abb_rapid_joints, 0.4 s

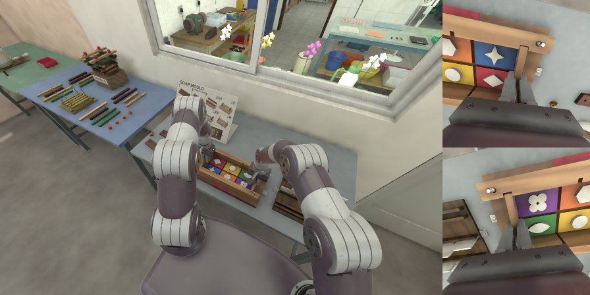R joints -34 50 27 71 0 32 34, 441 72 61, 0 0 -100, 0 100 0, 11. L joints 25 41 34 78 0 26 -25, 441 363 61, -1 0 -100, 0 100 0, 11. Torso joints 824. Base. Camera 10 38 836, 55 29 -78, 47 -88 0
T_ROB_R: MoveAbsJ [-34.3,49.9,26.7,70.8,0.2,32.4,34.1], vmax, fine, tool0;
T_ROB_R: g_MoveTo 11.1;
T_ROB_L: MoveAbsJ [24.5,41.5,34.5,77.9,0.2,26.4,-25.0], vmax, fine, tool0;
T_ROB_L: g_MoveTo 11.2;
Set_torso [824.2];
Set_base [0.0,0.0,0.0];

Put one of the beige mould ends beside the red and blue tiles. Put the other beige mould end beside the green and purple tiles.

T_ROB_R: MoveAbsJ [-34.3,50.0,26.7,70.8,0.3,32.3,34.0], vmax, fine, tool0;
T_ROB_R: g_MoveTo 0.0;
T_ROB_L: MoveAbsJ [24.4,41.5,34.5,77.9,-0.2,26.4,-24.5], vmax, fine, tool0;
T_ROB_L: g_MoveTo 0.0;
Set_base [0.1,0.2,0.0];
